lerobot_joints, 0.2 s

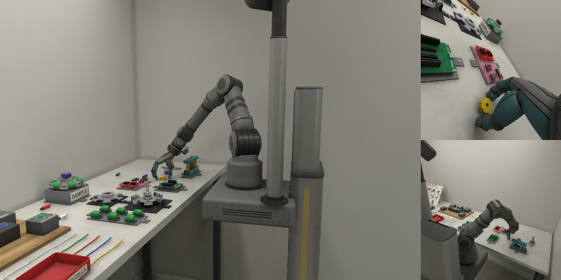R joints 65 35 33 111 35 27 -95, 454 -173 14, -1 0 -100, 91 43 0, 44, tips 13 11 105, 20 68 106, 6 68 105. Torso joints 492. Base. Camera -125 1271 436, 24 -96 -16, -97 -24 0
{"j1.pos": 65.5, "j2.pos": 34.5, "j3.pos": 32.8, "j4.pos": 111.1, "j5.pos": 35.2, "j6.pos": 26.9, "j7.pos": -95.3, "grip.pos": 55, "thumb_x.pos": 12.7, "thumb_y.pos": 11.0, "thumb_z.pos": 104.6, "index_x.pos": 20.3, "index_y.pos": 67.9, "index_z.pos": 105.9, "middle_x.pos": 5.5, "middle_y.pos": 68.0, "middle_z.pos": 105.4, "t1.pos": 492.2, "forward.pos": 0.0, "left.pos": 0.0, "turn_left.pos": 0.0}

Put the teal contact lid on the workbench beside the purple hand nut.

{"j1.pos": 65.5, "j2.pos": 34.4, "j3.pos": 32.7, "j4.pos": 111.0, "j5.pos": 35.2, "j6.pos": 27.1, "j7.pos": -95.2, "grip.pos": 57, "thumb_x.pos": 12.8, "thumb_y.pos": 9.9, "thumb_z.pos": 104.6, "index_x.pos": 20.3, "index_y.pos": 68.7, "index_z.pos": 105.9, "middle_x.pos": 5.5, "middle_y.pos": 68.9, "middle_z.pos": 105.3, "t1.pos": 492.2, "forward.pos": 0.1, "left.pos": 0.0, "turn_left.pos": 0.0}
